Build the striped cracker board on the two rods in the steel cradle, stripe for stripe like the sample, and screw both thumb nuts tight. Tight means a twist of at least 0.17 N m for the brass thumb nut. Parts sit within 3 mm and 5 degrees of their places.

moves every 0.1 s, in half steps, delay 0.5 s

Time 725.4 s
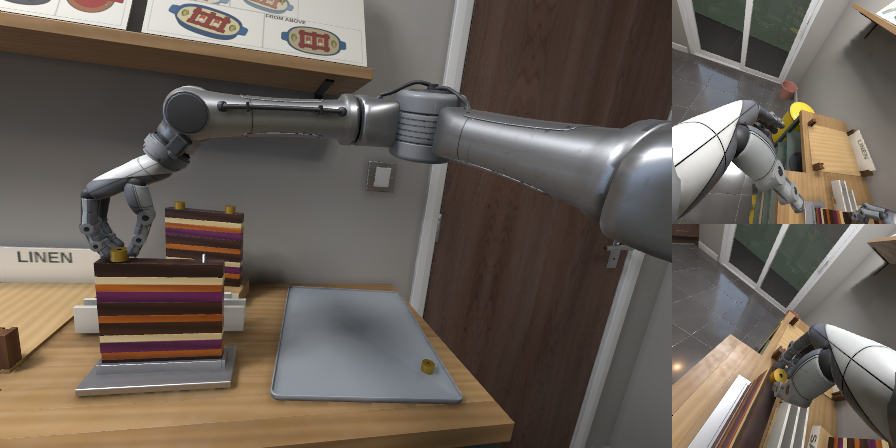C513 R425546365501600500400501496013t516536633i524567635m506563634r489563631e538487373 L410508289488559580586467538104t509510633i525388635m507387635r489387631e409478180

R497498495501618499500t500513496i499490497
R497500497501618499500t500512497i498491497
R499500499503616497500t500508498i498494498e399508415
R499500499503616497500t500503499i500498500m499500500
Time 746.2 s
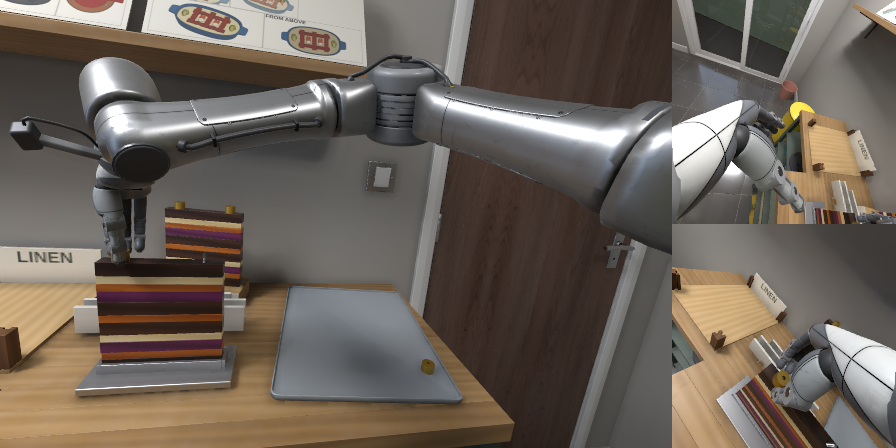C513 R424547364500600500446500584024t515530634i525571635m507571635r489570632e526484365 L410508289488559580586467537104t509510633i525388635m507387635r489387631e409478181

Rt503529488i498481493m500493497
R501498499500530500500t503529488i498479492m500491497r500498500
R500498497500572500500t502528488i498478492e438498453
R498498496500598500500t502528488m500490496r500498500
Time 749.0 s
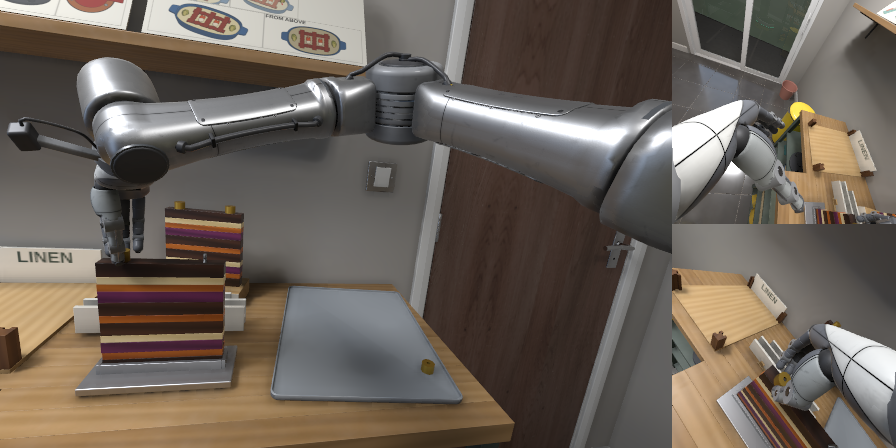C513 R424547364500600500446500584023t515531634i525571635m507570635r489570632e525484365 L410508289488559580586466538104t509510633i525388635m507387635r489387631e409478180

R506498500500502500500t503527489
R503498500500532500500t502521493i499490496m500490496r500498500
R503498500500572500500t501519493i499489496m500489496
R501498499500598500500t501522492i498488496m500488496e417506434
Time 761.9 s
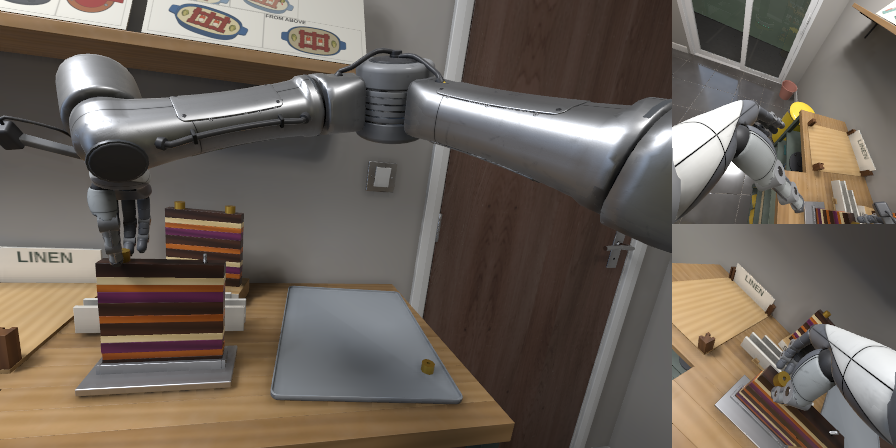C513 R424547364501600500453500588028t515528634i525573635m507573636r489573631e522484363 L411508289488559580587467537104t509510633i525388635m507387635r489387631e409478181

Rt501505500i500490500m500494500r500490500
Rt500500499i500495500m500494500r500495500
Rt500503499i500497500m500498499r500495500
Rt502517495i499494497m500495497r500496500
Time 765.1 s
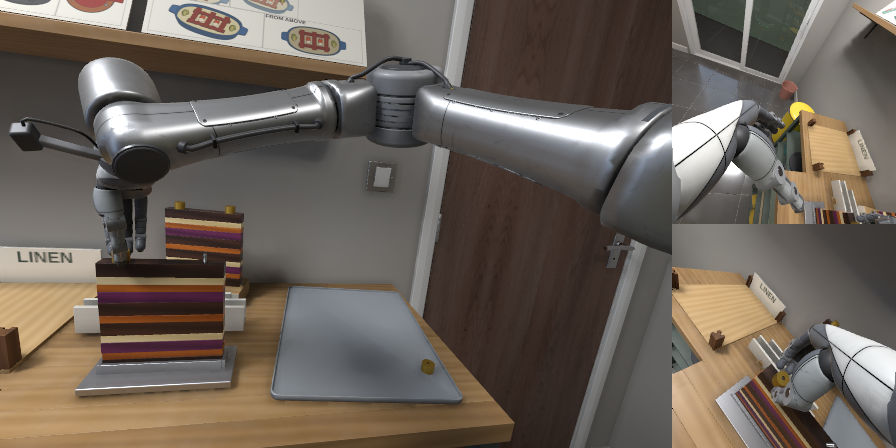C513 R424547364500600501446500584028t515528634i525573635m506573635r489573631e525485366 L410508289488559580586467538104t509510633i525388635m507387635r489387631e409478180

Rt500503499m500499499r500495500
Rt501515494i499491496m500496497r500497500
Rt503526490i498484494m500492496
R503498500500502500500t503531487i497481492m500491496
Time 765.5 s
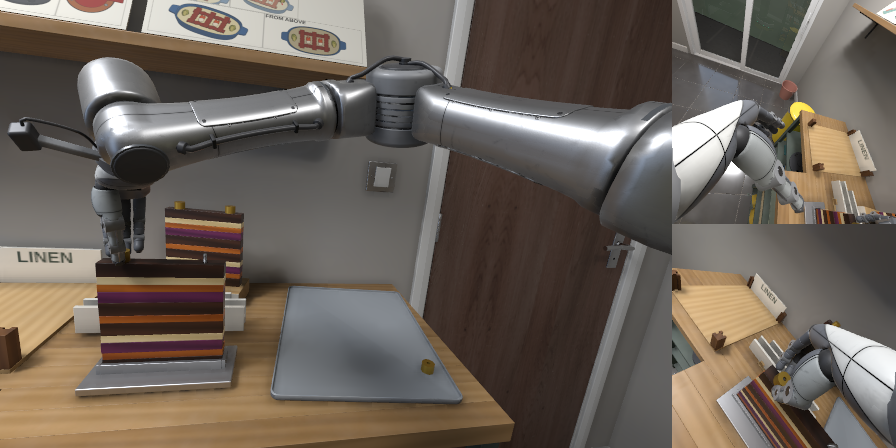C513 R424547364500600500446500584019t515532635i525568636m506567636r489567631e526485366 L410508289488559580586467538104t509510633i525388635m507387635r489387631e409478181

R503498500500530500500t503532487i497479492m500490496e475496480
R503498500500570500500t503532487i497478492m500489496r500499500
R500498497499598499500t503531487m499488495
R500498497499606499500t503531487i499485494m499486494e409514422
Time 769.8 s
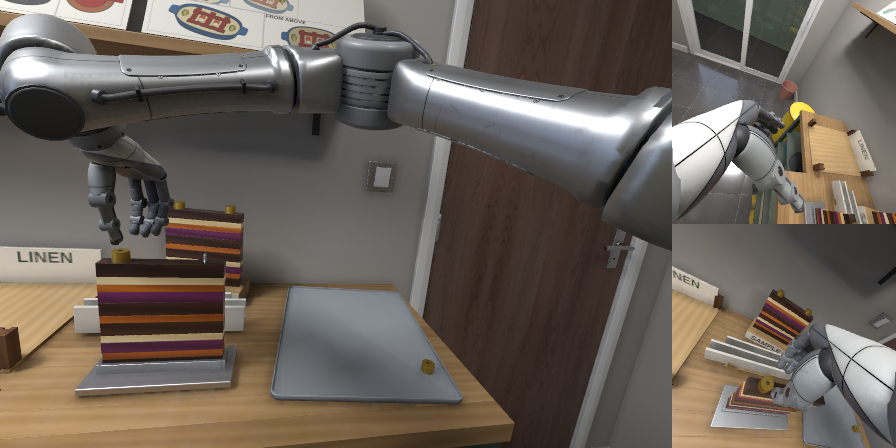C513 R429538366496600503509497600031t515527634i524574636m507575636r489575631e517480357 L410508289488559580586466537104t509510633i525388635m507387635r489387631e409478181

R565504520515466508500
R565506520516466506500e592510529
R565510518517466505500
R563510513519466503500
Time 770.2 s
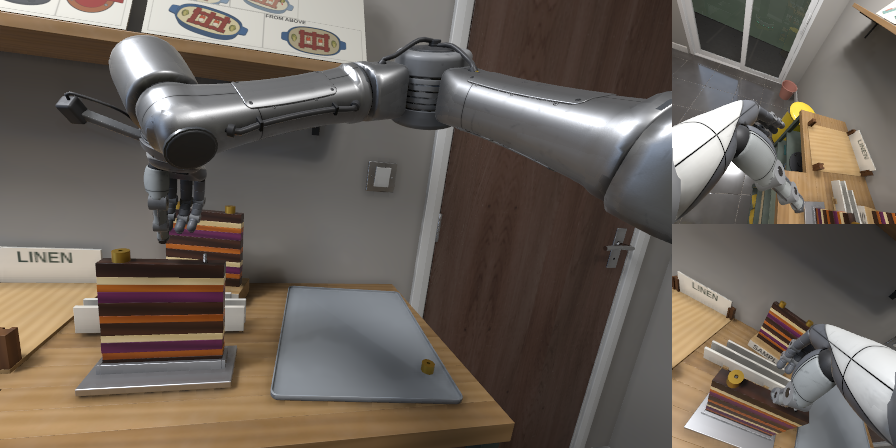C513 R443538371486598510481487597031t515527634i524574636m507575636r489575631e542478372 L410508289488559580586466537104t509510633i525388635m507387635r489387631e409478180

R563512511517466499500
R563516511514466494500
R564520512511466491500
R563520511509466490500
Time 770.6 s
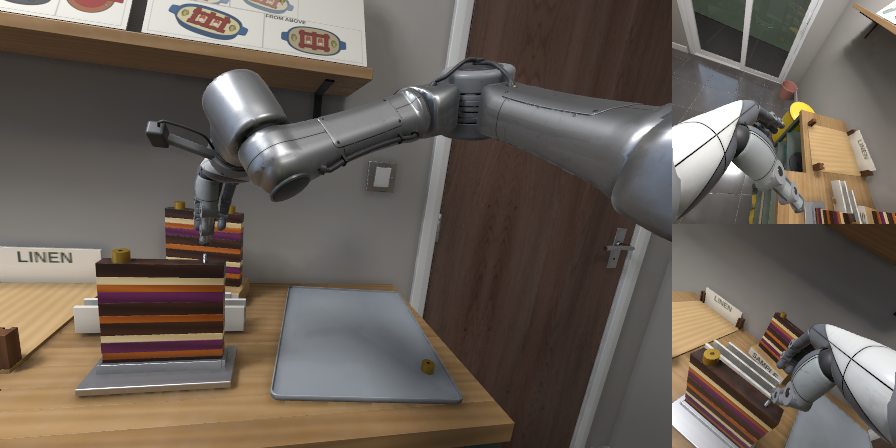C513 R456539376478596518458474587031t515527634i524574636m507575636r489575631e562480379 L410508289488559580586467537104t509510633i525388635m507387635r489387631e409478180

R563522508505466486500e580496491
R560522508500466482500
R558524507497466479500
R557524505496466480500
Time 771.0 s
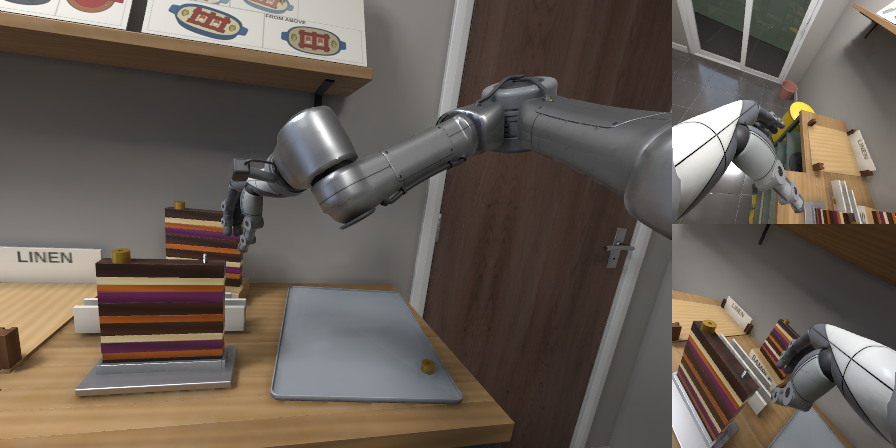C513 R468542378475594523438466570031t515527634i524574636m507575636r489575631e581483381 L410508289488559580586467537104t509510633i525388635m507387635r489387631e409478180

R555524504495466482500
R557524505495464482500
R558526507493464483500
R558524507492466485500
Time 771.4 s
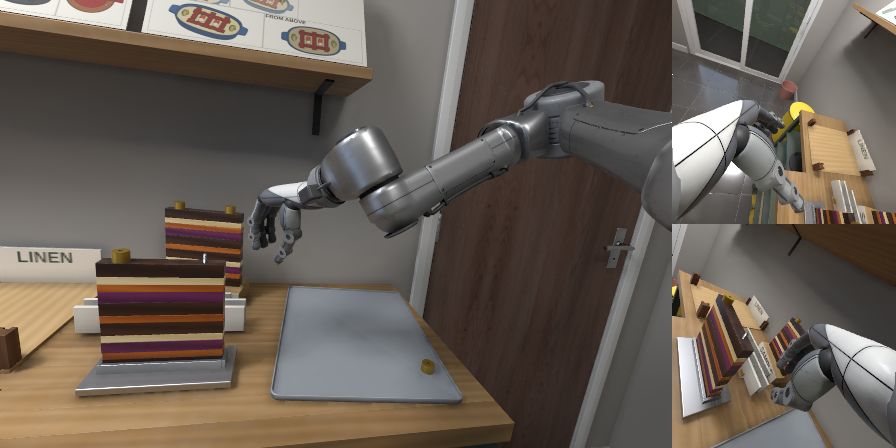C513 R481547380480596521419472551031t515527634i524574636m507575636r489575631e597482378 L410508289488559580587467537104t509510633i525388635m507387635r489387631e409478181

R557524505489466485500
R558524504489464485500
R557526505489464488500
R560526505491466489500
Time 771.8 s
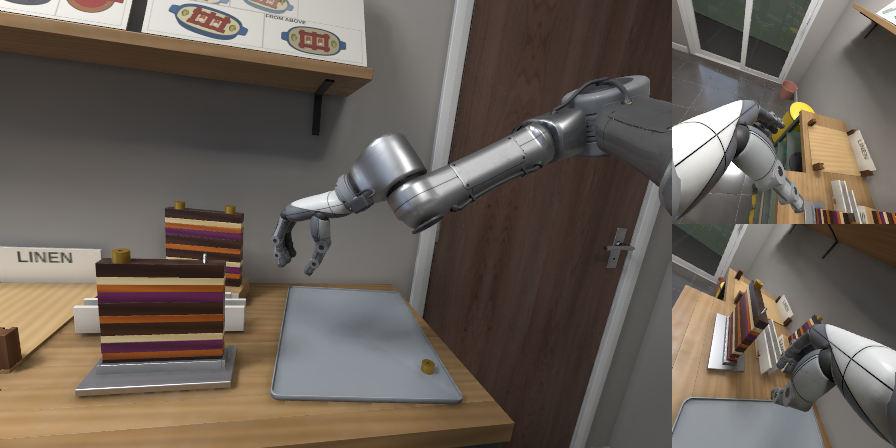C513 R493553381489598514405485529031t515527634i524574636m507575636r489575631e609480374 L410508290488559580586467537104t509510633i525388635m507387635r489387631e409478181

R572532503491476492500
R589540502494486495500
R602546503
R608546505500498497500
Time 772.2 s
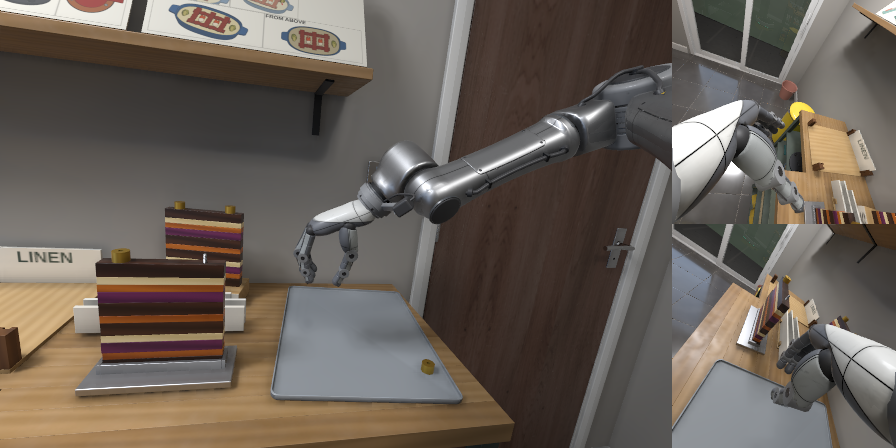C513 R505559382496600505400496505031t515527634i524574636m507574636r489575631e615476370 L410508290488559580586467538104t509510633i525388635m507387635r489387631e409478181

R606548504
R602548503
R600550499
R595550493
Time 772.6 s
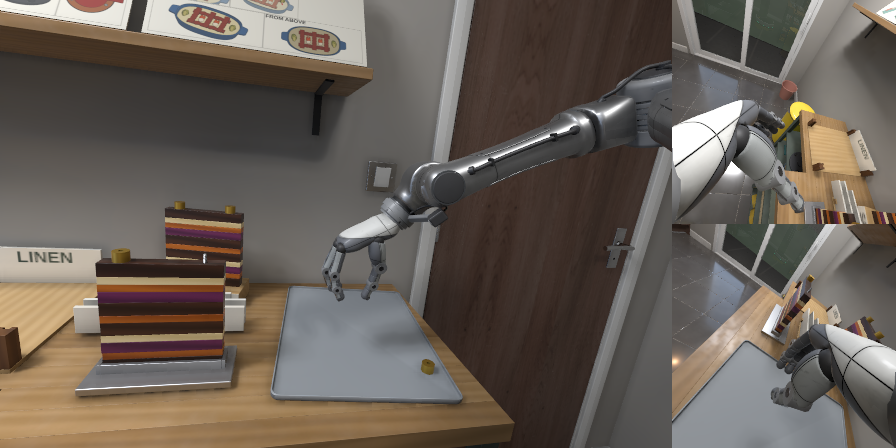C513 R521566383499600500401499490031t515527634i524574636m507574636r489575631e625479366 L410508290488559580586467537104t509510633i525388635m507387635r489387631e409478181

R566546486
R530536481
R509524484
R502514489
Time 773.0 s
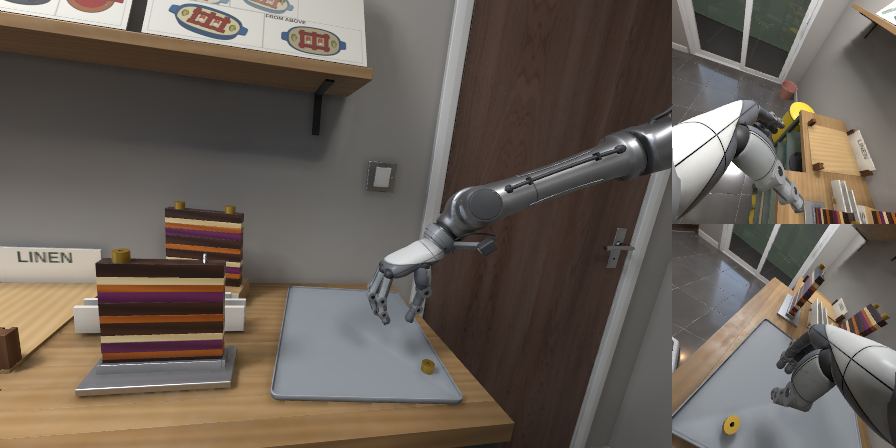C513 R540575384499600500401499490031t515527634i524574636m507574636r489575631e637483359 L411508290488559580587467537104t509510633i525388635m507387635r489387631e409478181

R501508493
R503504494
hold
hold
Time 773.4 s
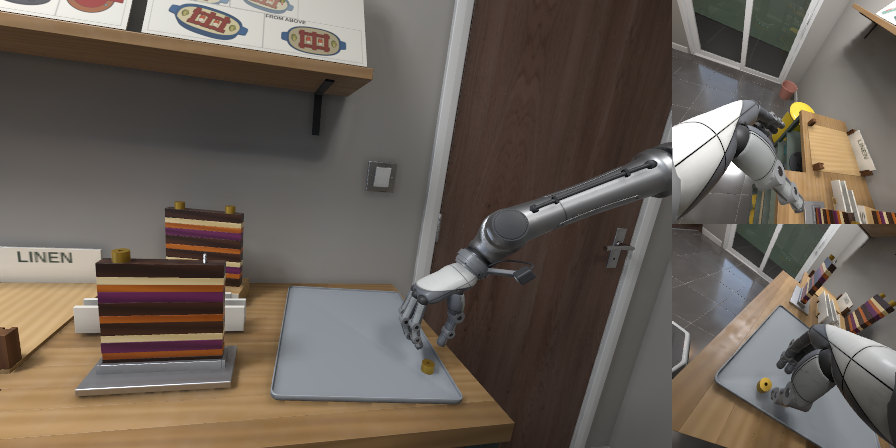C513 R554586381499600500401499489031t515527634i524574636m507574636r489575631e643485354 L411508290488559580587467538104t509510633i525388635m507387635r489387631e409478181

R500498497
hold
hold
hold
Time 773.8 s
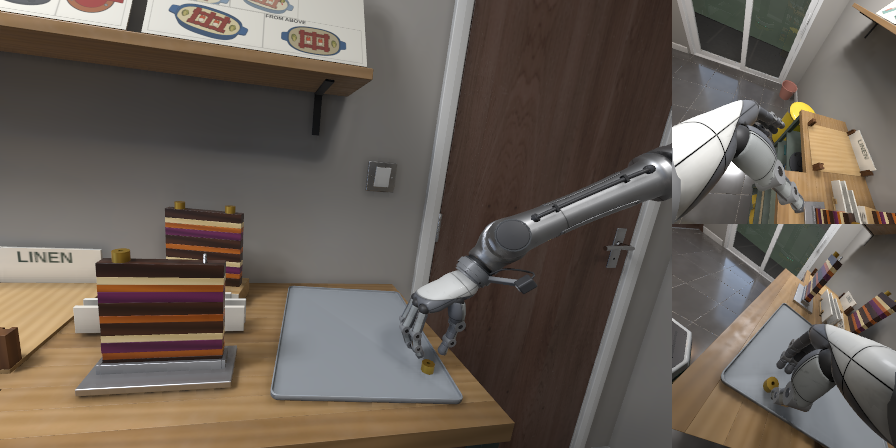C513 R555588380500600500401500490031t515527634i524574636m507574636r489575631e643485354 L410508290488559580586467538104t509510633i525388635m507387635r489387631e409478181

hold
hold
R498498496
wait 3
R500514497500498500500
R500530497
R500536497
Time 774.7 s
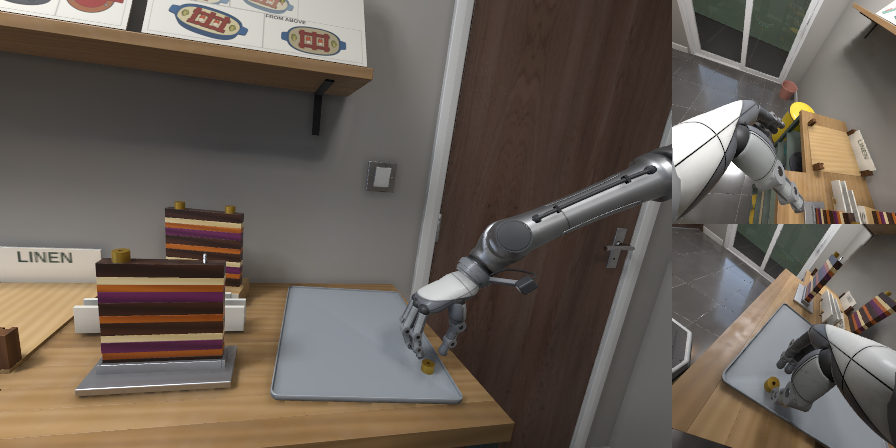C513 R555588380500600500401500490031t515527634i524574636m507574636r489575631e643485354 L411508290488559580586467538104t509510633i525388635m507387635r489387631e409478181

R501532499
R501520499
hold
hold
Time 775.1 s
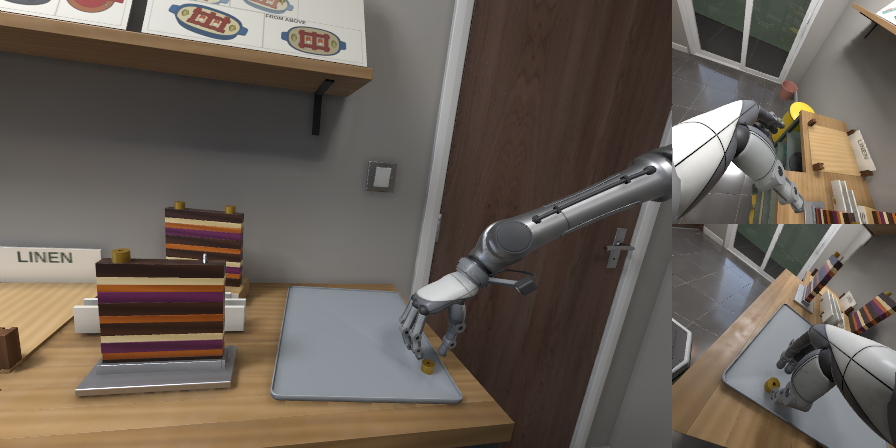C513 R555589380500600500401500489031t515527634i524574636m507574636r489575631e642485355 L411508290488559580586467538104t509510633i525388635m507387635r489387631e409478181

Rt500501500i500497500m500498500r500498500
Rt501505500i500494500m500494500r500495500
Ri500494500
Rt501504500i500494500m500494500r500495500
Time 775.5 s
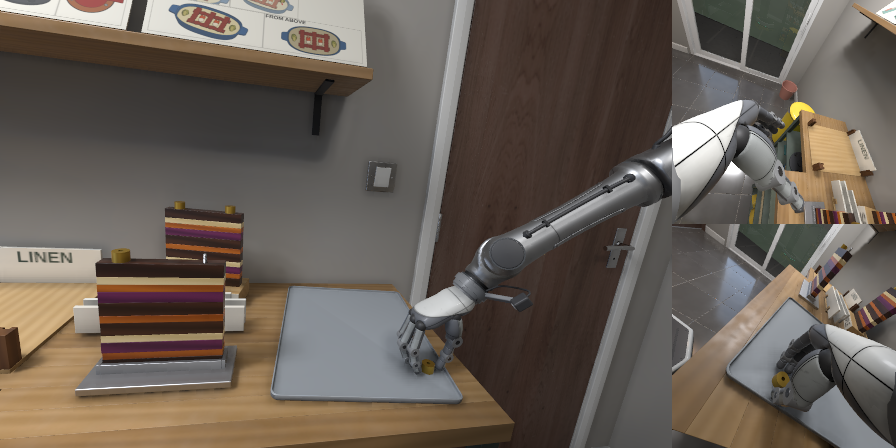C513 R554596380500600500401500489031t515527634i524574636m507574636r489575631e638485359 L410508290488559580586467538104t509510633i525388635m507387635r489387631e409478181

Rt501504500m500495499r500495500
hold
Rt500506498i500495498m500498499r500495500
Rt501517495i499489496m500495498r500494500
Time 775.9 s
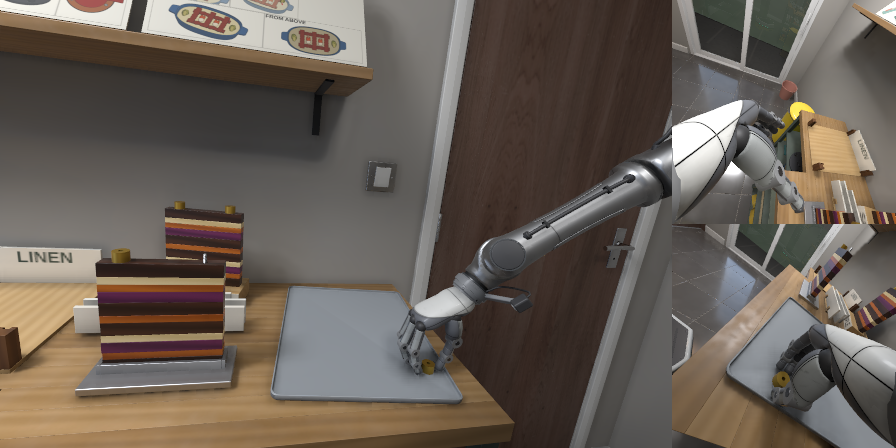C513 R554596380500600500401500489024t515530634i525570636m507571636r489572631e638485359 L411508290488559580586467538104t509510633i525388635m507387635r489387631e409478181

Rt501517495
Rt502520493i498489496m499494497
Rt501513496i499493498m499495498
Rt501512497
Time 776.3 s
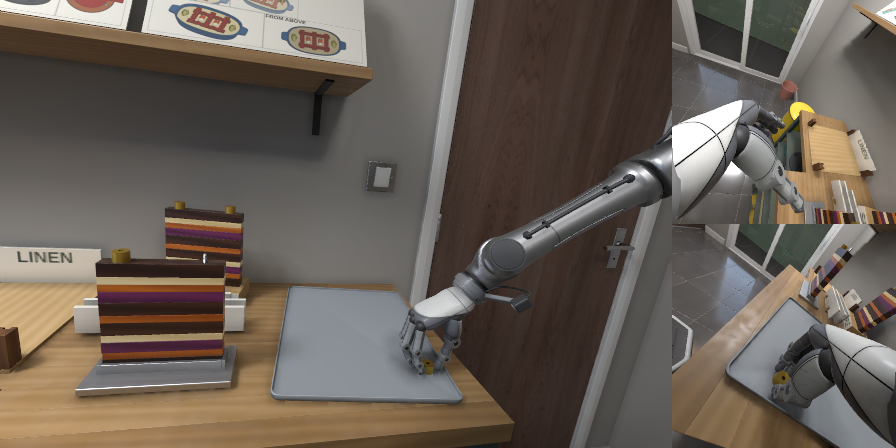C513 R554595380500600500401500489018t515532635i525566636m507567636r489566631e638485359 L411508290488559580586467538104t509510633i525388635m507387635r489387631e409478181

Rt500511497
Rt500511496
Rt500511497
Rt500511497e504508501
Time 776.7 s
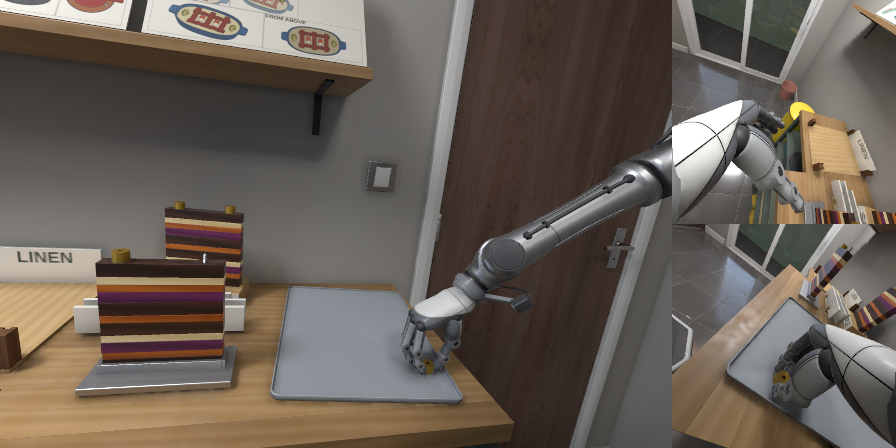C513 R555596380500600500401500489015t516534634i525565635m506567635r489561631e638485359 L411508290488559580586467538104t509510633i525388635m507387635r489387631e409478181

Rt500511497
Rt501513497i499492498r500499500
Rt501514496m500494498
Rt500513497e503508503
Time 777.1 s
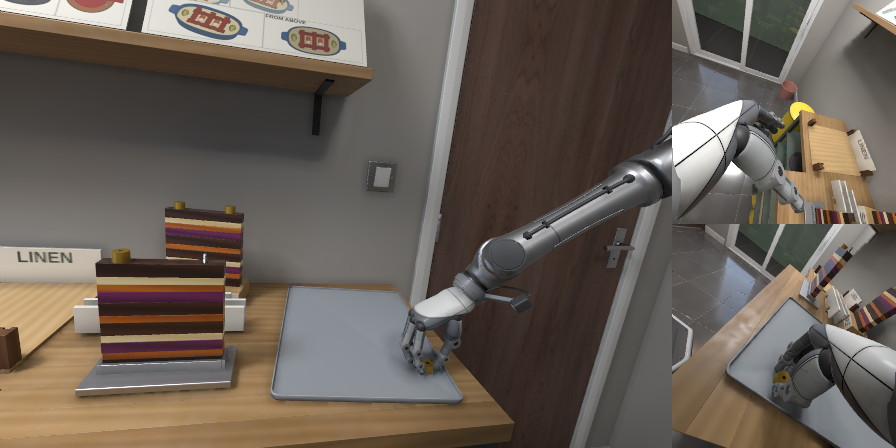C513 R554596380500600500401500489016t516534634i525565635m506567635r489561631e638485359 L411508290488559580586467538104t509510633i525388635m507387635r489387631e409478181

Rt500512497m500495499
Rt500511497i498493497
Rt500511497i498494498e503508503
Rt500509497i499495498m500496498
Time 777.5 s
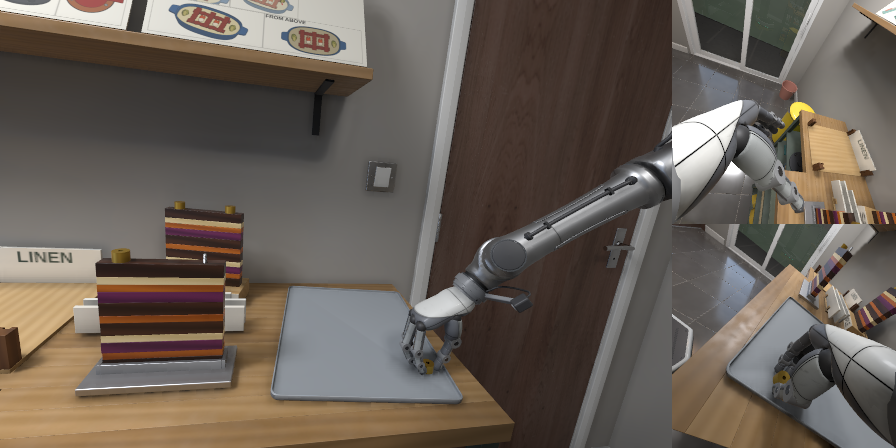C513 R555596380500600500401500489016t516534634i525564636m506567635r489560631e638486359 L411508290488559580586467538104t509510633i525388635m507387635r489387631e409478181

Rt500508497
Rt500509498e506508500
Rt500510498
Rt500512497i499494498
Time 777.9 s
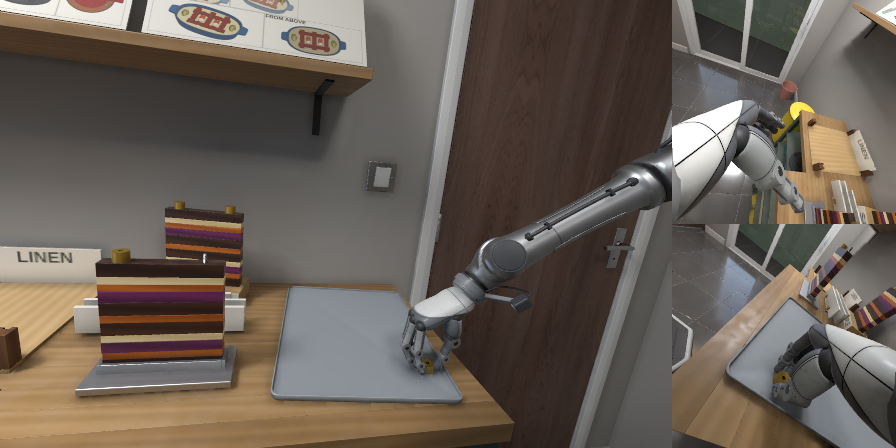C513 R555596380500600500401500489016t516533634i525564636m506566636r489560631e639487359 L411508290488559580586467538104t509510633i525388635m507387635r489387631e409478181

Rt500512496e507510498
Rt500510497i499495499
Rt500510498
Rt500512497i499493498e507514498
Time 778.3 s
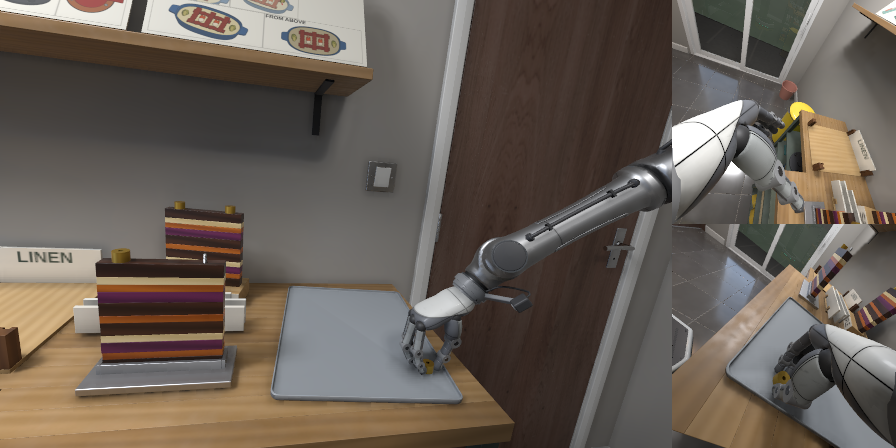C513 R554596380500600500401500489016t516533634i525564635m506566635r489560631e640488358 L411508290488559580586467538104t509510633i525388635m507387635r489387631e409478181

Rt500511497
Rt500511497i499494498e512516495
Rt500508498i499496499m500496499e512522495
Rt500508498e517528493
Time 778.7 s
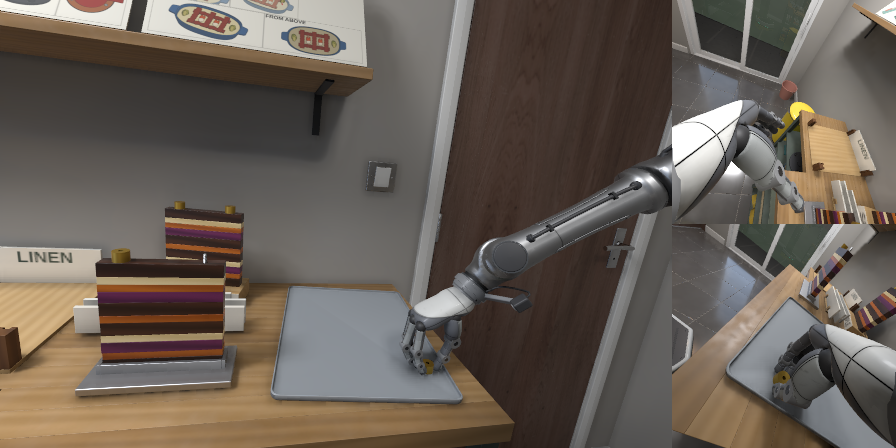C513 R555596380500600500401500489016t516533634i525564636m506566635r489560631e641489358 L411508290488559580586467538104t509510633i525388635m507387635r489387631e409478181

Rt500508498e521534492
Rt500507498e525544490
Rt500507498e533560484
Rt500508498m500497499e537578479
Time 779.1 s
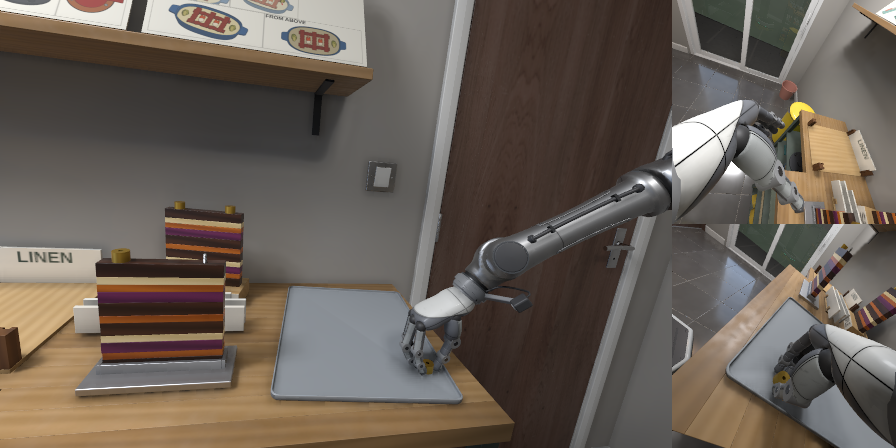C513 R554595380500600500401500488016t516533634i525564636m506566635r489560631e642491357 L411508290488559580586467538104t509510633i525388635m507387635r489387631e409478181

R503498497t500507498e533584478
Rt500510497i499495498e522558485
Rt500508498i499496499
Rt500508498
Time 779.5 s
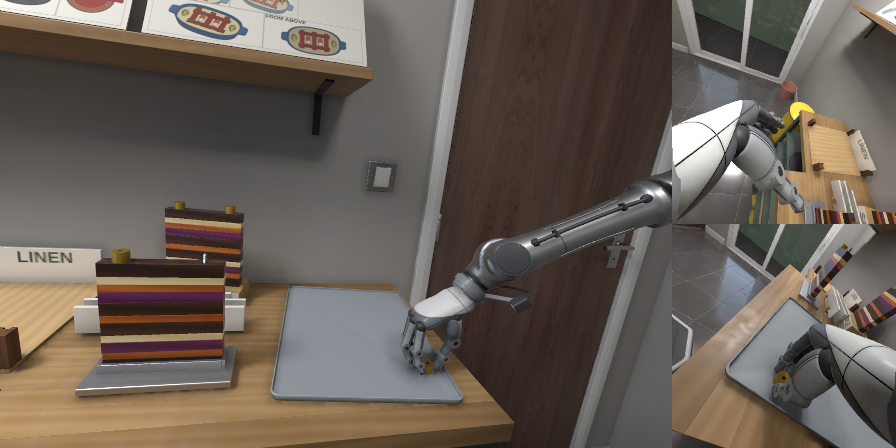C513 R554595380500600500401500489016t516533634i525564636m506566636r489560631e648500355 L411508290488559580586467538104t509510633i525388635m507387635r489387631e409478181

Rt500509498i499495498m500496498
Rt500509498
R501484499t500509498
R501456499t500510498m500497499
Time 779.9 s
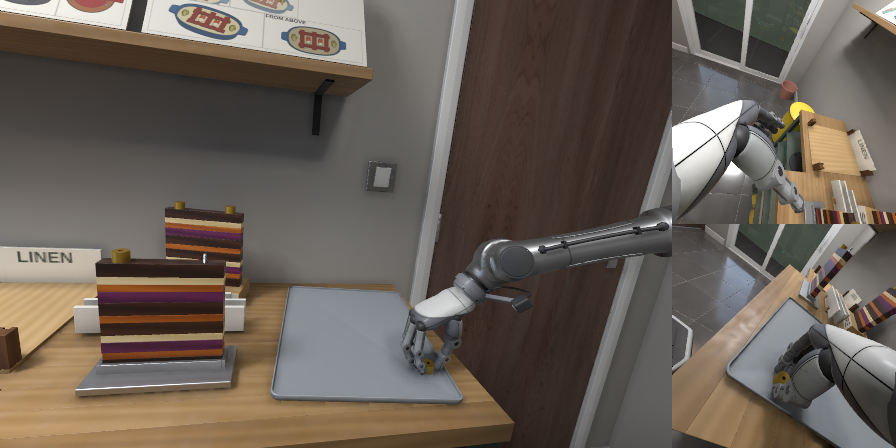C513 R555595380500600500401500489016t516533634i525564636m507566636r489560631e653511351 L411508290488559580587467538104t509510633i525388635m507387635r489387631e409478181

R500424497t500510497
R500400494t500511497m500496499
R494408500t500512496i499494498
R480446514t500513496i499493498m500495498
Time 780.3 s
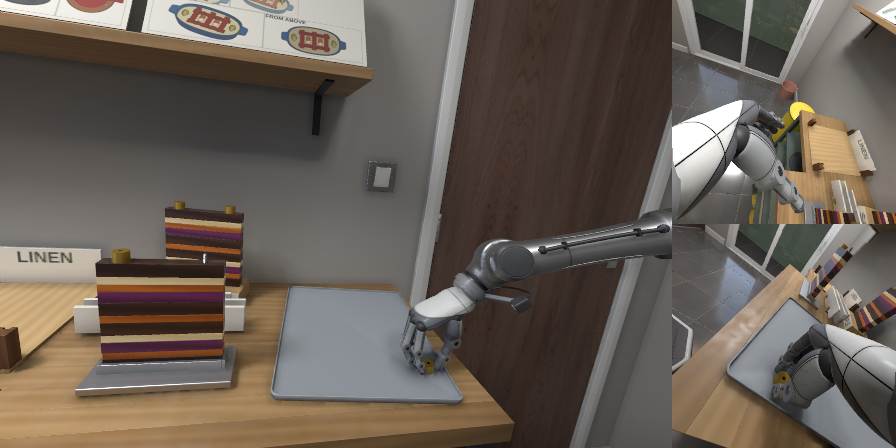C513 R555595380500600500401500489016t516533634i524564635m507566635r489560631e652510351 L411508290488559580586467538104t509510633i525388635m507387635r489387631e409478181

R465478528t500513496
R459490533t499511497
R464492532t500513497e451464537
R468496530t500513496i499492497m500494497
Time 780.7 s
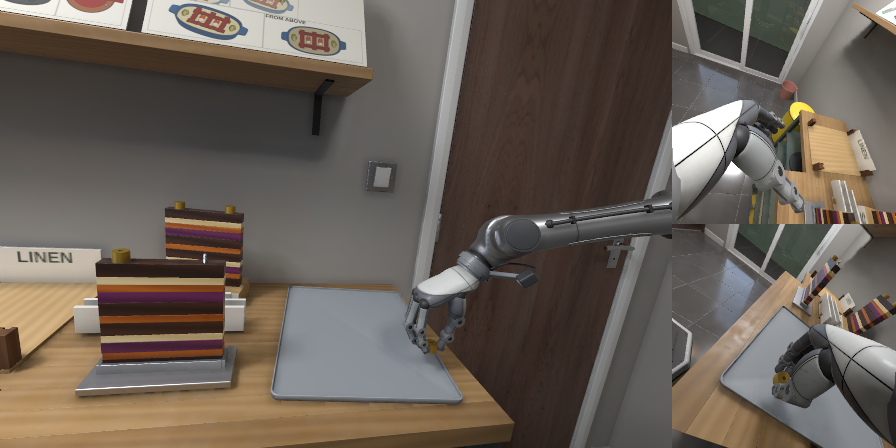C513 R554579380500600500401500489016t516533634i525564635m507567636r489560631e655505348 L411508290488559580587467537104t509510633i525388635m507387635r489387631e409478181

R466500526t500513496
R466504526t500513496i499493498m500495498
R463504526t500513496
R445496529t499511497i499495499
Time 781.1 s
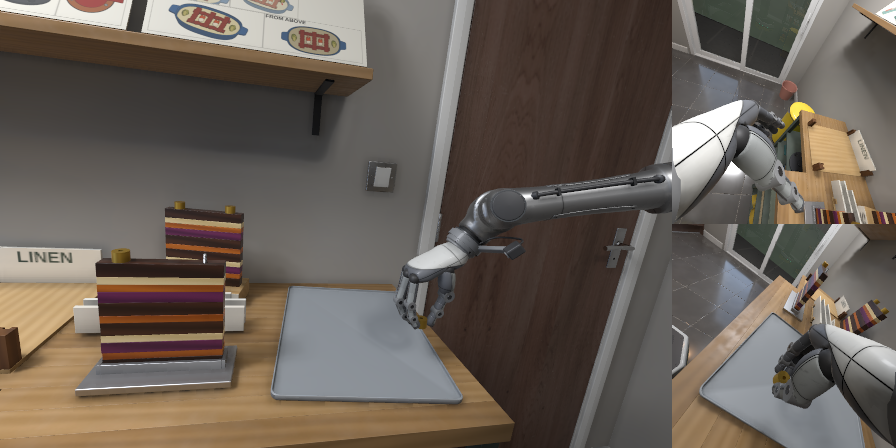C513 R547575386500600500401500488016t516534634i525564635m507567636r489560631e645495356 L410508290488559580586467538104t509510633i525388635m507387635r489387631e409478181

R417486527t499509497
R402472517501506501500t499511497i499494498
R402458501503512500500t499512497i499493498m499495498
R411448482503524500500t500513496i499493497
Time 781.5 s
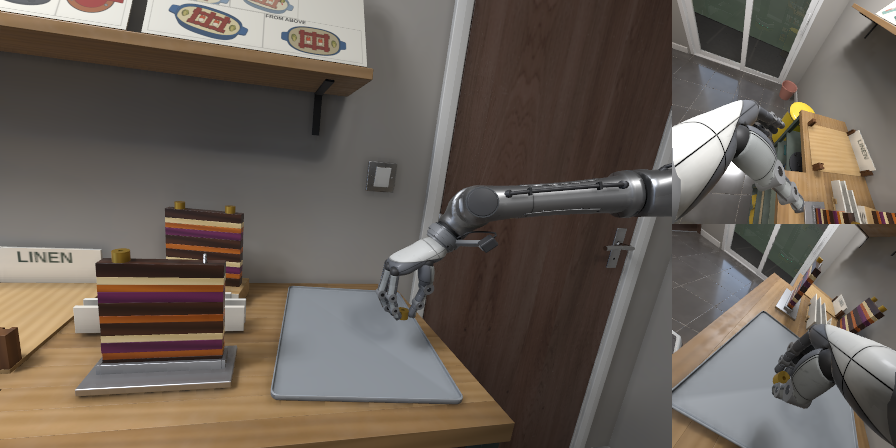C513 R541575391500600500401500489015t516533634i525564635m507566635r489560631e643506360 L411508290488559580587467538104t509510633i525388635m507387635r489387631e409478181

R416444471501534501500t500513497
R424442465501538501500t499512497
R427444464501540501500t499513496m500494498
R428446463501540501500t499513496
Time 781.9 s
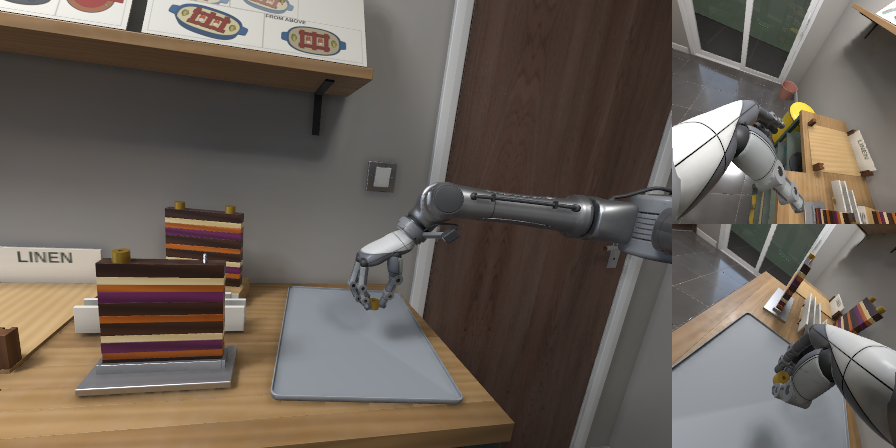C513 R523572398500600499400500491016t516533634i525564636m507567636r489560631e628523371 L410508290488559580586467538104t509510633i525388635m507387635r489387631e409478181

R428446463501538501500t499513496i499493498
R430444464501538501500t499513496
R430444464501540501500t499512496
R428444463501540501500t499512497i499493498
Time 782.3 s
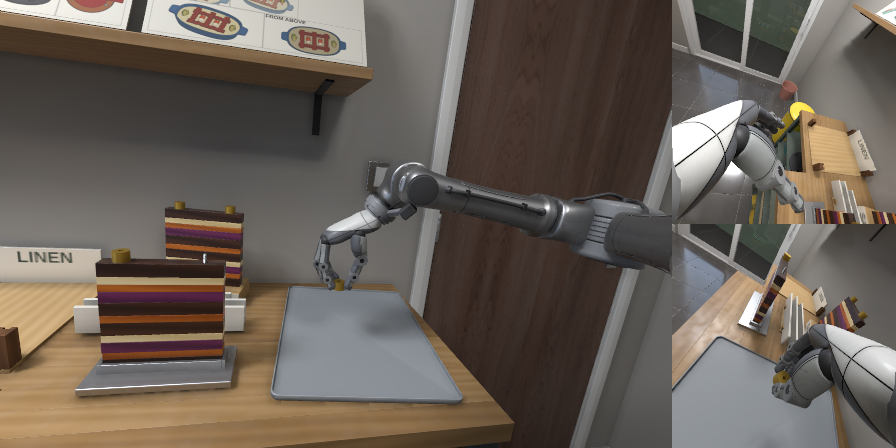C513 R506561392501600500401501514015t516534634i525564635m506567636r489560631e615526376 L411508289488559580586467538104t509510633i525388635m507387635r489387631e409478181

R427444462500538500500t499512497
R423442460500536500500t499512497
R418442459500536500500t499512497i499494498m500495498
R420452461500538500500t499511497e375458493
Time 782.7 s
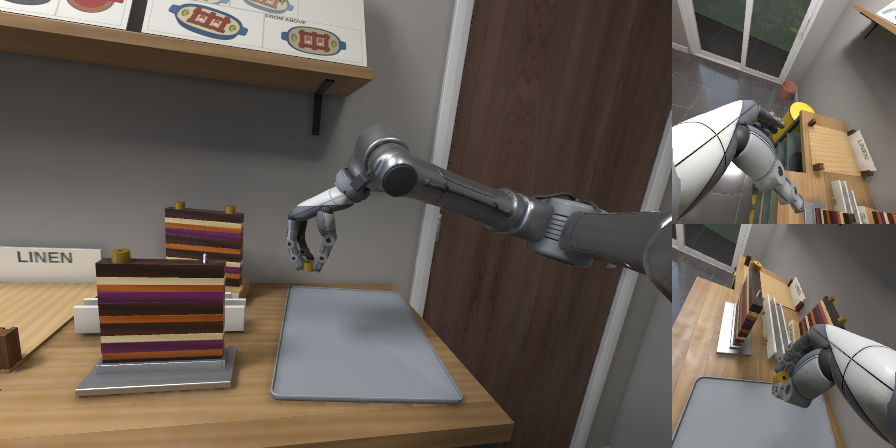C513 R493552386501600500408501538015t516534634i525564635m507567636r489560631e601527380 L410508290488559580586467538104t509510633i525388635m507387635r489387631e409478181

R427468464501538499500t499510497i499495498e395442489
R436488472503538500500t499510497e416440486
R442508478501538501500t499510497e428444484
R457524485501530501500t499511497e450456487
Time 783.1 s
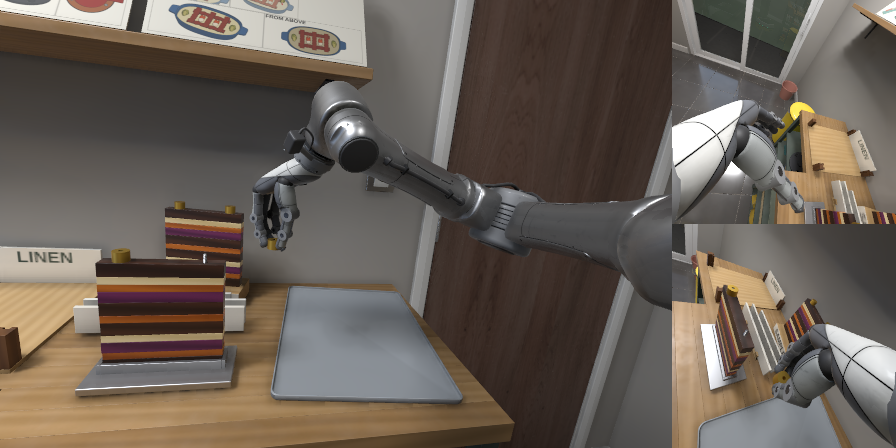C513 R475539378500600500424500565015t516533634i525564635m507566636r489560631e570524383 L410508290488559580586467538104t509510633i525388635m507387635r489387631e409478181

R473532492501518501500t499512497e467486492
R487526496500508503500t499512496i499494498e483506498
R497518497499504501500t499512497
R501508499t498508498i500496499m500496498
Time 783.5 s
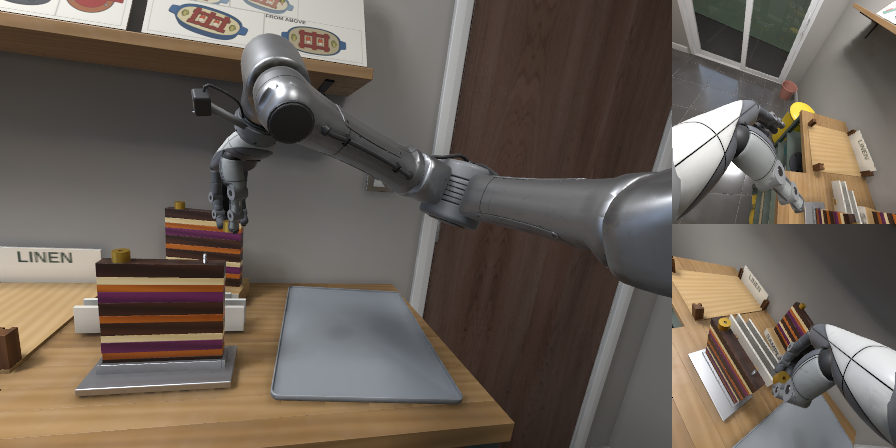C513 R461534372501600500442501581016t516533634i525564635m507566636r489560631e555514382 L410508289488559580586467538104t509510633i525388635m507387635r489387631e409478181

R501504499t498509498
Rt498509497
R501500499t499509497i499496499
Rt498509497
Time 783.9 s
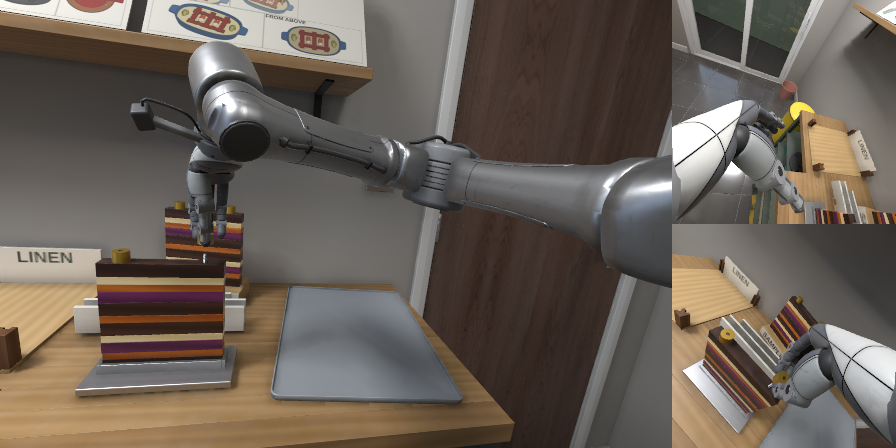C513 R454540370500600500455500590016t516533634i525564635m507566636r489560631e547509379 L410508289488559580586467538104t509510633i525388635m507387635r489387631e409478181

Rt499509497
Rt499511497i499495498m499495498
Rt499511497i499494498
Rt499511497
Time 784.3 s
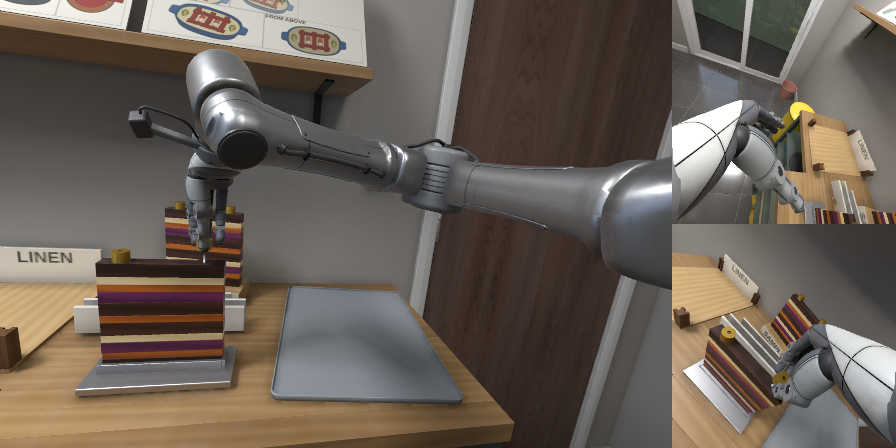C513 R454541370500600500456500590016t516533634i525564635m507567636r489560631e546510379 L410508289488559580586467538104t509510633i525388635m507387635r489387631e409478181

Rt499512497m500494498
Rt499512497
R504498501t499512497
Rt499511497
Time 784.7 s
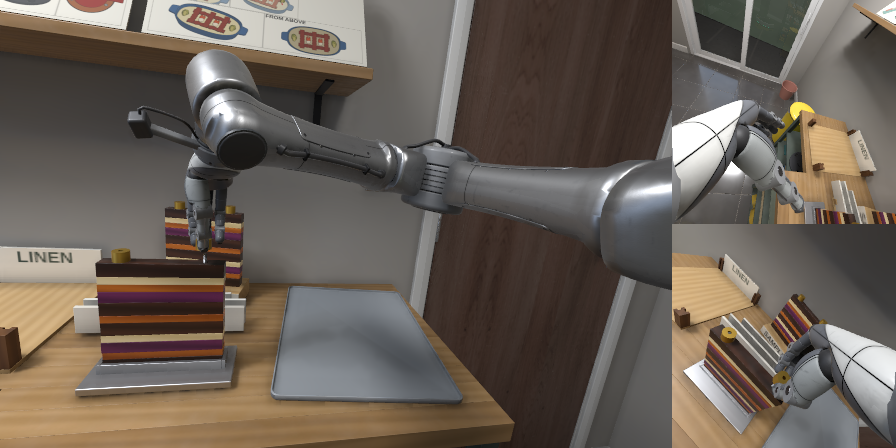C513 R453541370500600500456500590016t516533634i525564635m507567636r489560631e546511379 L410508289488559580586467538104t509510633i525388635m507387635r489387631e409478181

Rt499511497
Rt498510497m500495498
Rt498510497
R504500498t498510498i499495499
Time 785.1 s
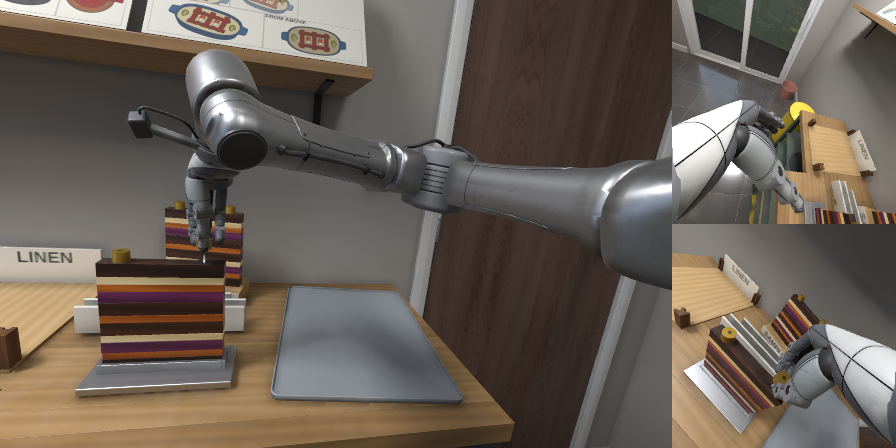C513 R453541370500600500456500590015t516534634i525564635m507566636r489560631e546511379 L410508289488559580586467538104t509510633i525388635m507387635r489387631e409478181

R504504498t498510497
R503508500500502500500t498510497
R501508499t498509497i499496498
R501506499t498508498
Rt498509498
R504500498t498510497i500495499
